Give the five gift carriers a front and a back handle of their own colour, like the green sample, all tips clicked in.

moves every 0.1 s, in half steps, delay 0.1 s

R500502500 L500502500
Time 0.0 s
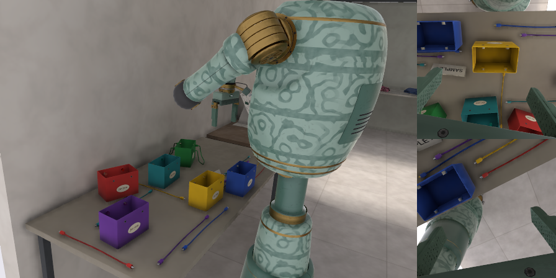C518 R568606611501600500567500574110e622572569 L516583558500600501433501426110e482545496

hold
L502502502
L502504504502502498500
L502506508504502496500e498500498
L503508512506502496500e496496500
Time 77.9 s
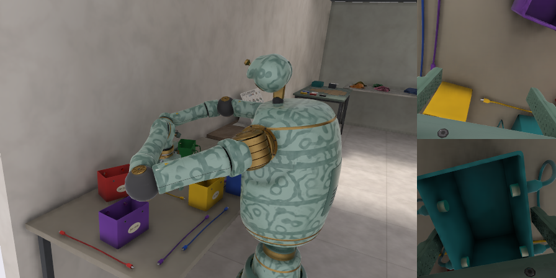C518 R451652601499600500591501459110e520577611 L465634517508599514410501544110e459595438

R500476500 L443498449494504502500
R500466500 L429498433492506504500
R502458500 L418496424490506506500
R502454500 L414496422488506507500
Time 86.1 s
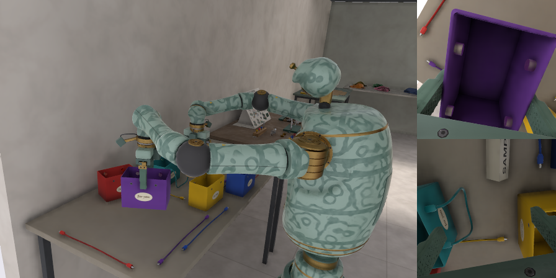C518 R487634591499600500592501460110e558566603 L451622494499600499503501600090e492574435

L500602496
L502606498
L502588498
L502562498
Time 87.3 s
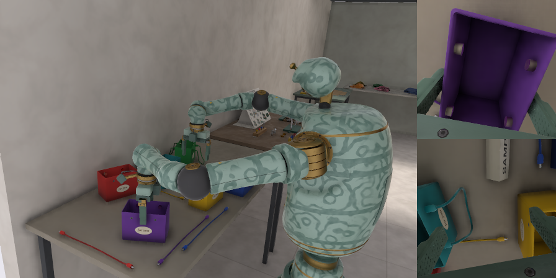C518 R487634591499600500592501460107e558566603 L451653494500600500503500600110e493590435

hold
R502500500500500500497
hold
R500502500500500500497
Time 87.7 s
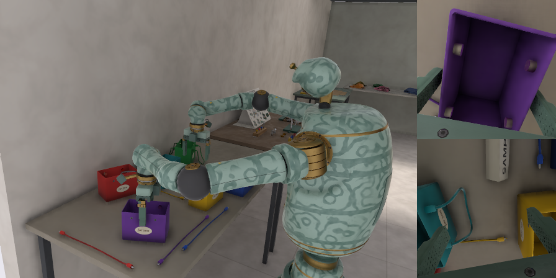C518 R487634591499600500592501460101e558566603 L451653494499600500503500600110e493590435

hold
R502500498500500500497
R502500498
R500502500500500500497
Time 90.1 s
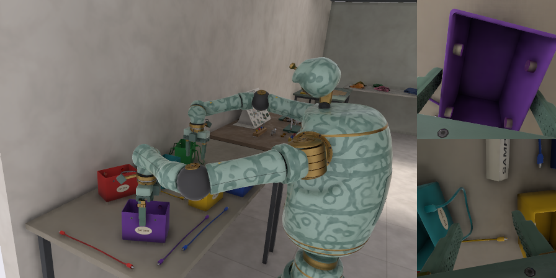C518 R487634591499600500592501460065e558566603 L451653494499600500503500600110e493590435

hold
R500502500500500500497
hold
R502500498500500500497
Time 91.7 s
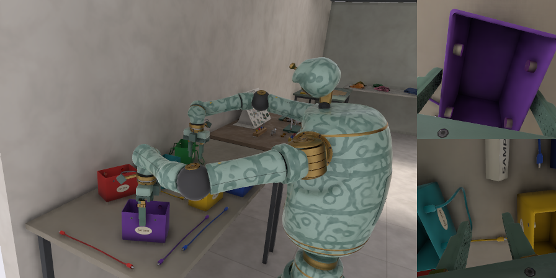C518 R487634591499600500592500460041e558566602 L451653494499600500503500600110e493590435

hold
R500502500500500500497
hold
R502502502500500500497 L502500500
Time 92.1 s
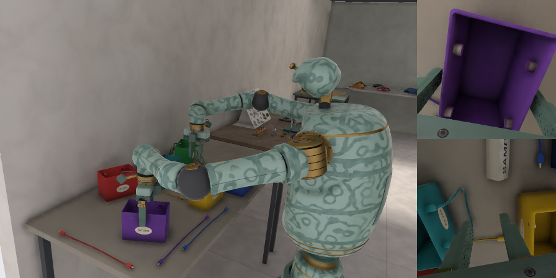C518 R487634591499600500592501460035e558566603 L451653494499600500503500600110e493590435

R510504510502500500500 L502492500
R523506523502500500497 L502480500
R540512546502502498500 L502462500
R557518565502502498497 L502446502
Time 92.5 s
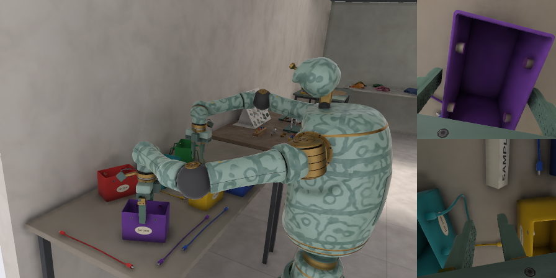C518 R490635595499600501591501460029e560566606 L451649494499600500503500600110e493589435

R572522581504500498500 L508444506500496498500
R581524592504502498500 L518452509500490498500
R581524594504502498500 L537472520500480496500
R581526594506502498500 L554490531500468496500
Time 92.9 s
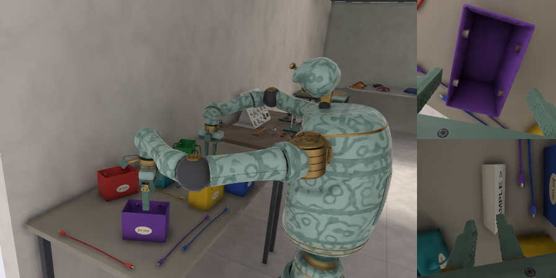C518 R504639611500600503591501458026e573565620 L453639495500600500500500600110e492583434

R583528594506502496500 L570506543502458494500
R583526594504502496500 L582522548502452492500
R583524594504502498500 L587532550502450492500
R581526594506502498500 L585538550504450494500
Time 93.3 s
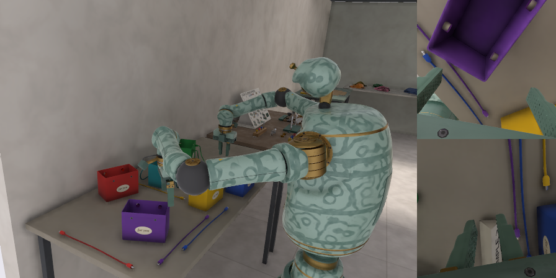C518 R523645632502600507590501457026e589566631 L468639504504600501469500595110e492586436

R581526594506502496500 L584540548504450494500
R581526592504502496500 L582542548504450494500
R581526594504502498500e563524519 L580542548506450494500
R581526594506502498500 L580540546506454496500
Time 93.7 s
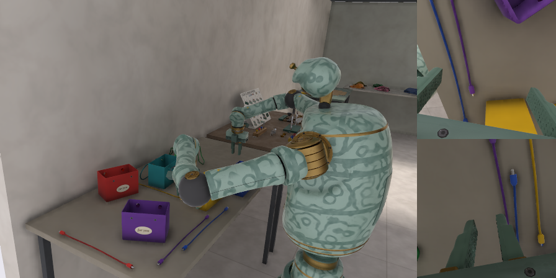C518 R543651656505599510590500456026e604569637 L489649516508599507432500573110e494597440

R572522585506502498500 L568534539504460496500
R564520573504502498500 L554528531504466496500
R544514550504502498500 L537520520504478498500
R526508533 L525514513502488500500
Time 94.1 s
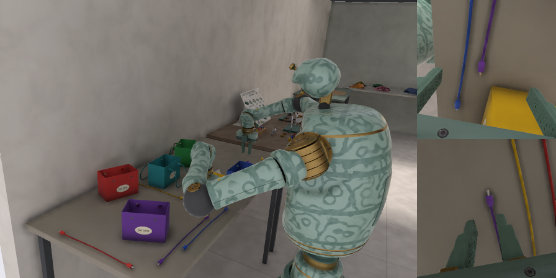C518 R557655672506599513589500455026e615573639 L501655523508599512415500553110e496608445

R511504515
hold
R500502498
hold
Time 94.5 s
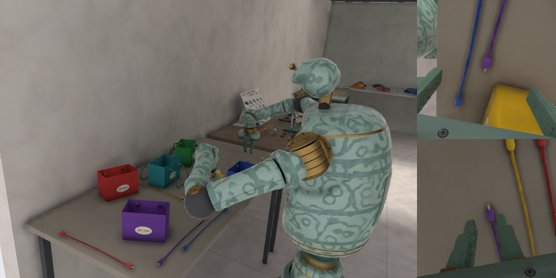C518 R561656677507599514589500454026e617574639 L504656525507599513412500548110e497610446

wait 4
R500500498
hold
hold
R500502500
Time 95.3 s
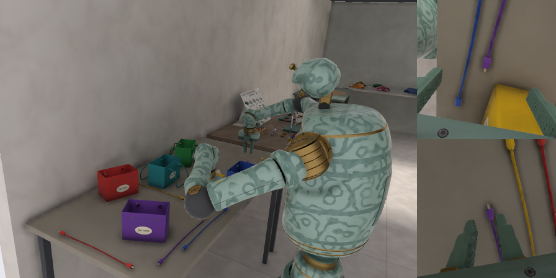C518 R561656677507599514589500454026e617574639 L504656525507599514412500548110e497610446

L500502500500498500460
L500502500500498500460
L502502500500500500460
L502502498500500500460
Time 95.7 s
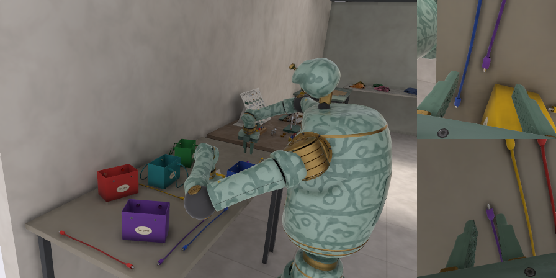C518 R561656677507599514589500454026e616574639 L504656525507599514412500547070e497610446

L500502498500500500460
L500502500500500500460
L500502500500500500460
L500500500500500500489
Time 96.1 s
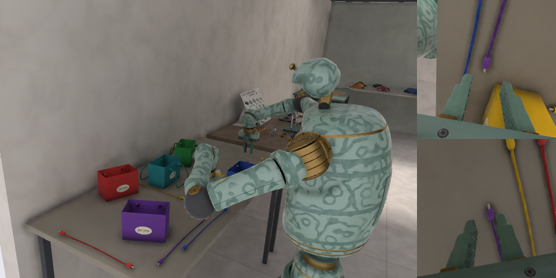C518 R561656677507599514589500454026e616574639 L504656525507599513412500547028e497610446

hold
hold
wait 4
R500506498 L502508498
R502516494 L502516494502498500500
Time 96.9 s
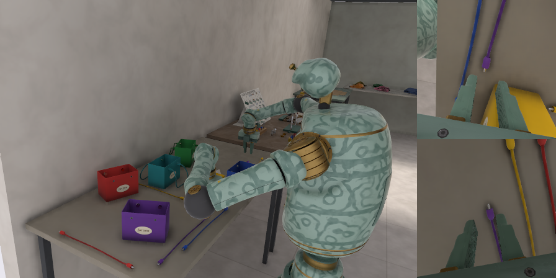C518 R561656677507599514589500454026e616574639 L504656525507599513412500548026e497610446

R502532490 L500530490502496500500
R499550488 L497548486500494500500
R499556488 L497556488
R500552494 L498552494500498500500
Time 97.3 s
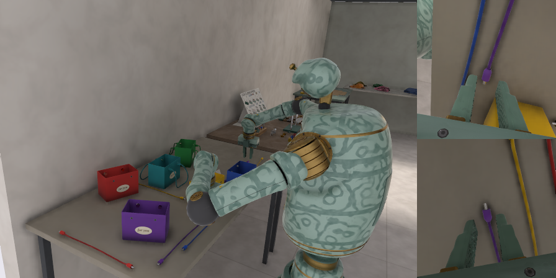C518 R560665674507599514589500455026e615577639 L504664523507599514411500545026e499613443

R502540498 L500538498
R500526498 L502524498
R500512500 L502514498
hold
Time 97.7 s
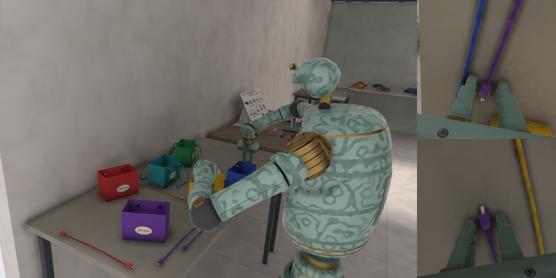C518 R560671674507599514589500454026e613581639 L504671523507599515410499544026e502617442

hold
R500510500498500500474 L500510500500500498474
hold
R502510500500500498500
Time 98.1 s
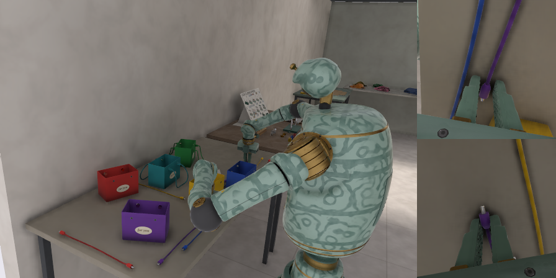C518 R560671674506599514589500454011e613581639 L503671523507599515410500544011e502617442

L502510498498500500500
R502502500 L502506498
R502488500 L502500498
R502458500 L502488498
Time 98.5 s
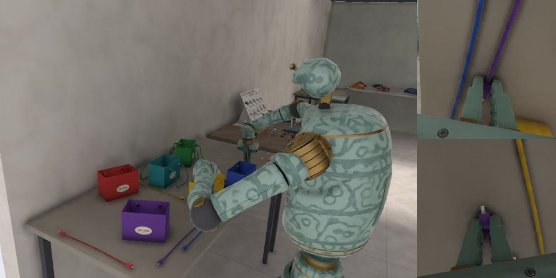C518 R560671674507599514589500454011e612581639 L503671523507599514410500544011e502617442

R502422500 L502470500
R500396500 L502454500
R500382500 L502442500
R502372500500508498500 L500432500
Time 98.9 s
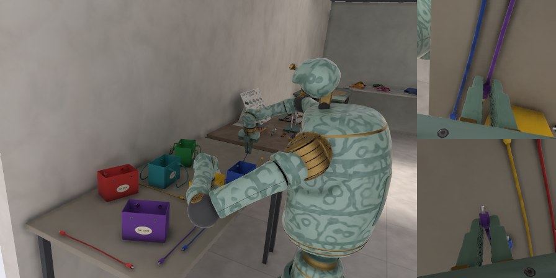C518 R560652674507599514589500454011e618574639 L504663523507599514410500544011e500614442

R502370500500520498500 L500424500
R500370500500536500500 L500418500
R500372500500554498500 L500420500
R500370500500564498500 L500420500
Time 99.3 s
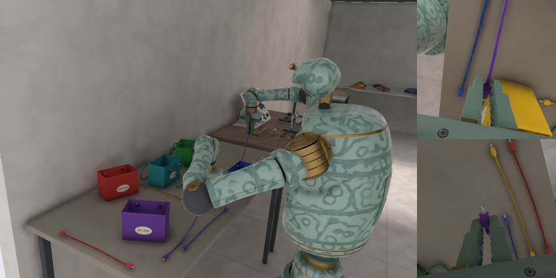C518 R560623674509599512578500437011e621563639 L504645523507599514410500544011e496606443

R500370500500568498500 L500420500
R500370496500568498500 L500418500500498498500
R499372488500568498500 L502420500
R497376470502568498500 L500418500
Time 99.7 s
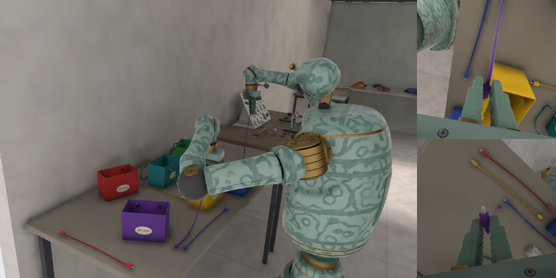C518 R560594674514599505537500407011e615551635 L504627522507599514410500543011e492596446

R491384446502568498500 L500420500
R488404422500568500500 L502420500
R487430399500566500500 L502418500
R486456383500566498500 L500420500
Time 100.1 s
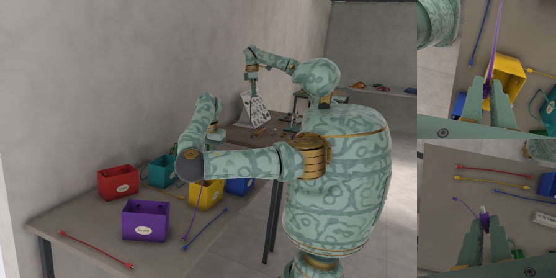C518 R558572663515599499492500400011e611537628 L504610522507599514410500544011e490584449

R484480375498566498500 L500420498
R482494371498566500500 L498420494
R482500371498566500500 L495420488502502500500
R484502369498568500500e497520512 L493424480
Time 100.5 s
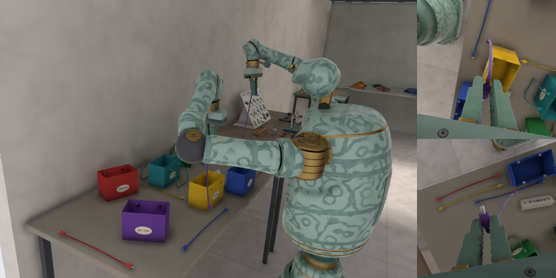C518 R554566636513599492444501417011e614536628 L503592522507599514410501544011e489571451

R484504367498568500500 L488426469500502500500
R482504369500566500500 L486434457500504500500
R482504371498566500500 L481446447500504500500
R482504369498568502500 L477456439500506500500
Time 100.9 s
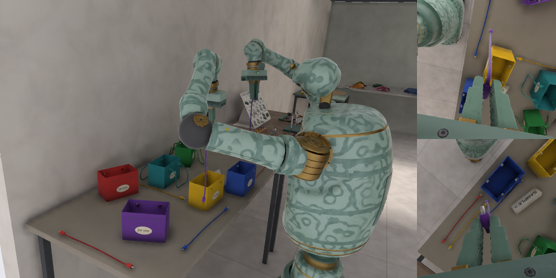C518 R549566604507599487408501461011e610541630 L500574514508599514411500546011e492559446

R482504369498566502500 L475466431500506500500
R482502369498566502500 L475476429500506500500
R482502371498568502500 L475488431500506500500
R482504377498564500500 L477496441e523488447
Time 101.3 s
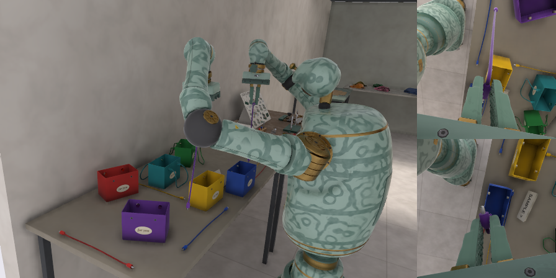C518 R545566575498599486401500512011e595546628 L494567499509599514414500550011e496553432

R483504389496556500500 L484500453498502500500e524482457
R488502410496544502500 L488502467498504502500e519486469
R493502440498530502500 L493502478
R496502468498516500500 L498502490
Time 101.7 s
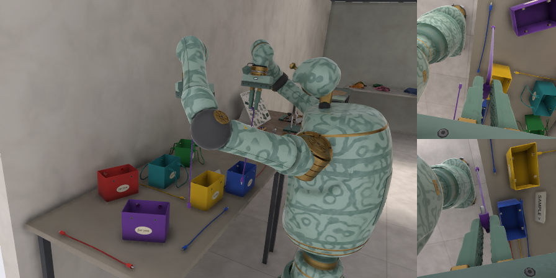C518 R542566553493599487413500549011e578546617 L491566489509599513415500553011e501550423

R497502488498506500500 L500502498500500500500
hold
L502500500
R502502500
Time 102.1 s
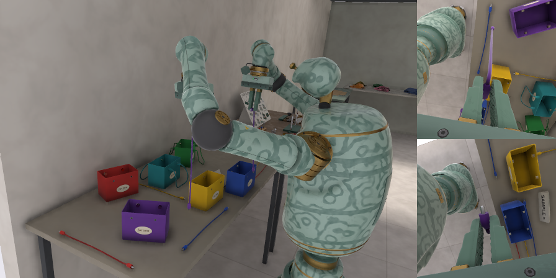C518 R541566551492599487415500553011e575546615 L490566489509599513415500553011e501550421

hold
hold
R502502500
hold
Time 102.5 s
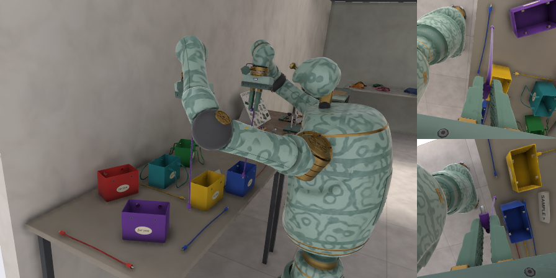C518 R541566551492599487415500553011e575546615 L490566488509599513415500553011e501550421

R502502500
hold
hold
hold
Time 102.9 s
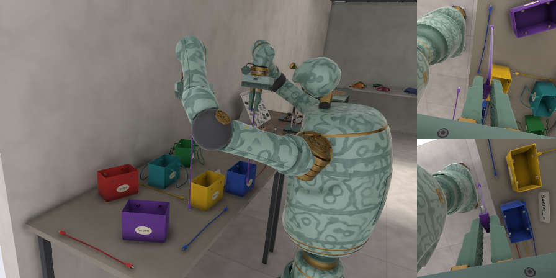C518 R541566551492599487415500553011e575546615 L490566488509599513415500553011e501550421

hold
hold
B501500501
B503499506
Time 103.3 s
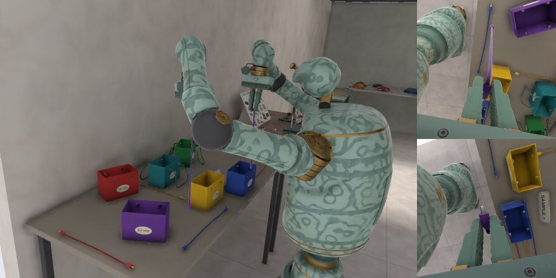C518 R541566551492599487415500553011e575546615 L490566488509599513415500553011e501550421

B507498514
B511497522
B514496529
B517495535
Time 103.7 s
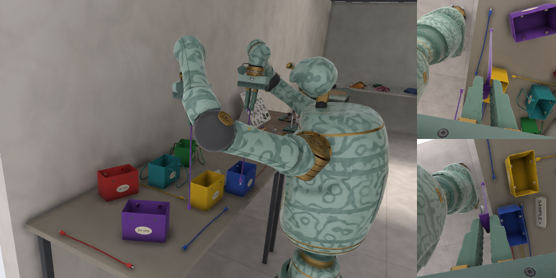C518 R537566550492599486413500550011e568546615 L489566486508599514413500549011e502550419

B520494540
L500502500 B522494544
B523494547
B524494550
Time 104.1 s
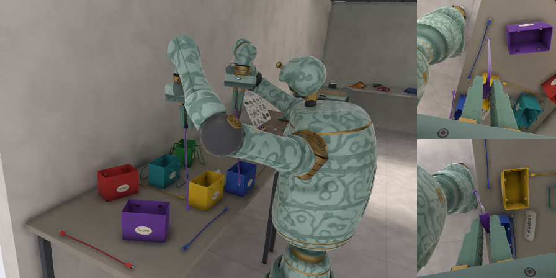C518 R523566546495599485407500537011e548546615 L484566476506599515407500537011e506550412

B525493552
B525493551
B525493550
B524494547
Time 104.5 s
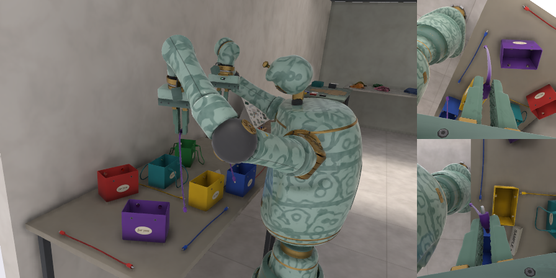C518 R508566539497599485402500522011e522546611 L481566463504599515402500521011e513550404

B522494543
B519495538
B516496533
B513496527
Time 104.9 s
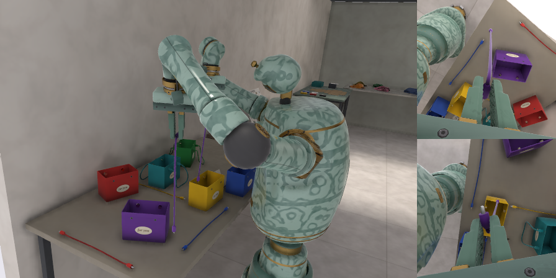C518 R498566532499599484401501510011e500546604 L479566454502599516400500510011e519550398

B510497520
R502502502 B506498513
hold
hold
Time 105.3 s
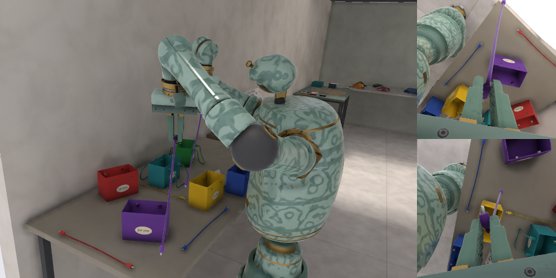C518 R492566528500599484400501504011e490546600 L479566448501599516400500503011e522550396

hold
hold
hold
hold
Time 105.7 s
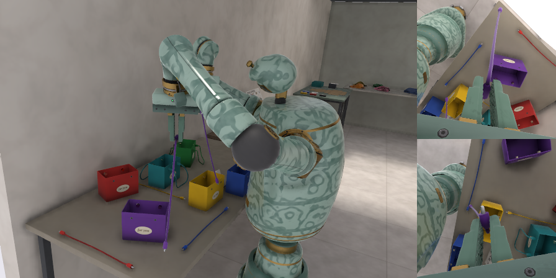C518 R492566528500599484400500504011e490546600 L479566448501599516400500503011e522550396

hold
hold
hold
hold
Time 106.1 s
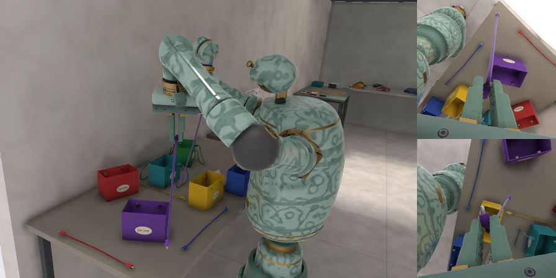C518 R493566528500599484400500504011e490546600 L479566448501599516400500503011e522550396

hold
hold
hold
hold
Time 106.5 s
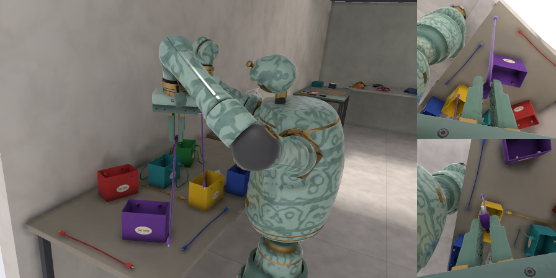C518 R493566528500599484400500504011e490546600 L479566448501599516400500503011e522550396

hold
hold
hold
hold
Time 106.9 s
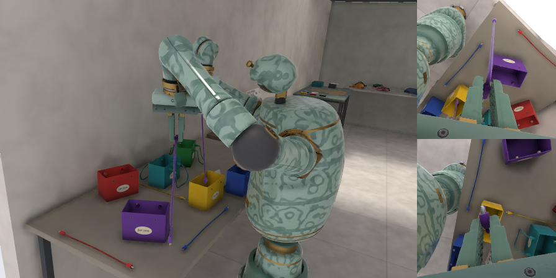C518 R493566528500599484400500504011e490546600 L479566448501599516400500503011e522550396

hold
hold
hold
hold
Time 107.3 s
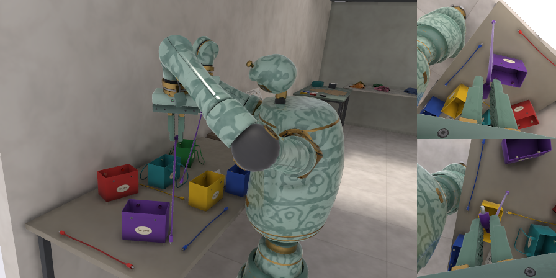C518 R493566528500599484400500504011e490546600 L479566448501599516400500503011e522550396

hold
hold
hold
hold
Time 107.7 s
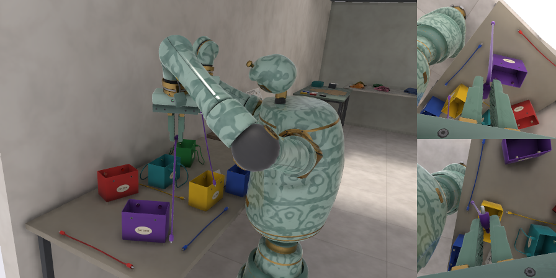C518 R493566528500599484400500504011e490546600 L479566448501599516400500503011e522550396

hold
hold
hold
hold
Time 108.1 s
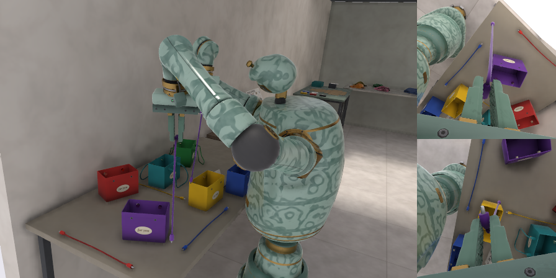C518 R493566528500599484400500504011e490546600 L479566448501599516400500503011e522550396

hold
hold
hold
hold
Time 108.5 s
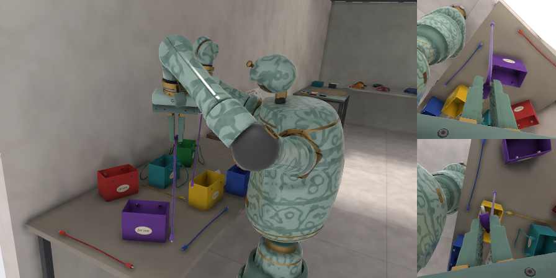C518 R493566528500599484400500504011e490546600 L479566448501599516400500503011e522550396

hold
hold
hold
hold
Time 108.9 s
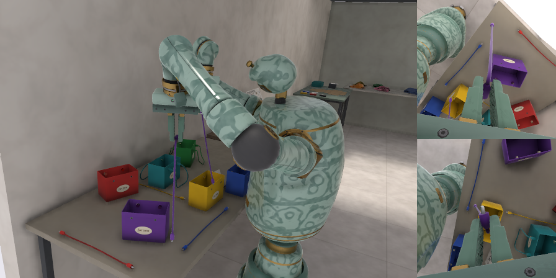C518 R493566528500599484400500504011e490546600 L479566448501599516400500503011e522550396

hold
hold
hold
hold
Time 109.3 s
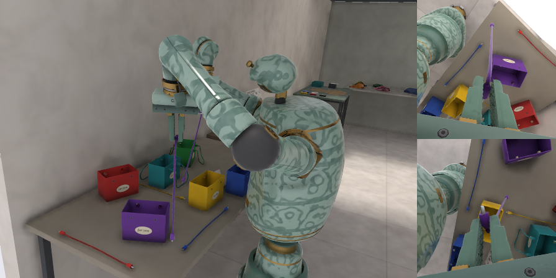C518 R493566528500599484400500504011e490546600 L479566448501599516400500503011e522550396

hold
hold
hold
hold
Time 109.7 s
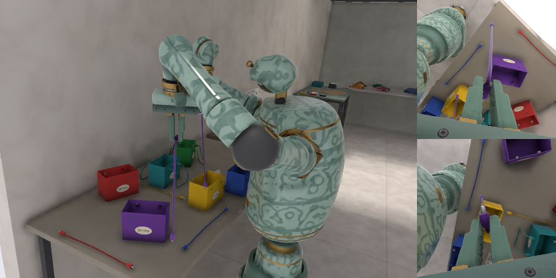C518 R493566528500599484400500504011e490546600 L479566448501599516400500503011e522550396

hold
hold
hold
hold
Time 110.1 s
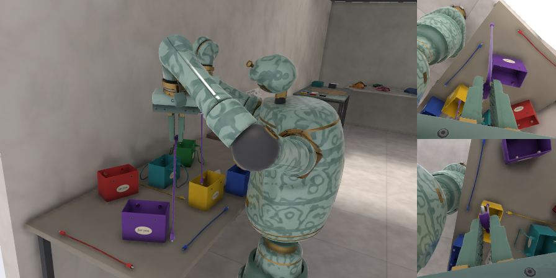C518 R493566528500599484400500504011e490546600 L479566448501599516400500503011e522550396

hold
hold
hold
hold
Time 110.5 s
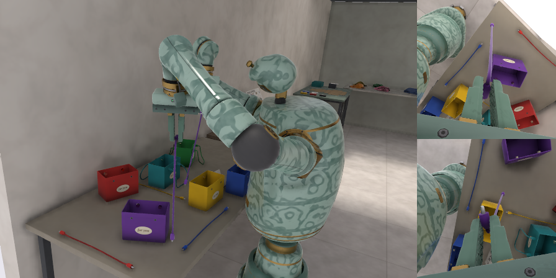C518 R493566528500599484400500504011e490546600 L479566448501599516400500503011e522550396

hold
hold
hold
hold
